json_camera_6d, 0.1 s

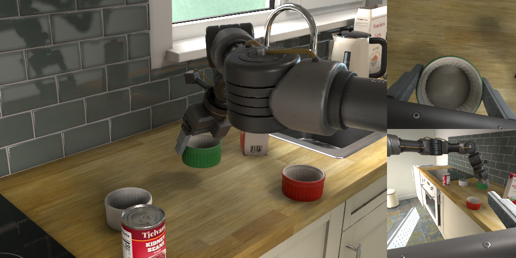R 653 -85 914, -97 15 -19, -24 -58 78, 110. L 12 33 1078, -29 63 72, 84 -20 51, 87. Camera 508, 0 -93 -36
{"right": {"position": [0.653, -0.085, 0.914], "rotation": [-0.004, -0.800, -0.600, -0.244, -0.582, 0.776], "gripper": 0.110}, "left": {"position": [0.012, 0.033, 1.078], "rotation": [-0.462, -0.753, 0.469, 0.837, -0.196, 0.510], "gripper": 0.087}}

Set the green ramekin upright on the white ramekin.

{"right": {"position": [0.654, -0.085, 0.914], "rotation": [-0.004, -0.799, -0.601, -0.244, -0.582, 0.776], "gripper": 0.110}, "left": {"position": [-0.001, 0.031, 1.062], "rotation": [-0.471, -0.750, 0.464, 0.830, -0.200, 0.520], "gripper": 0.078}}
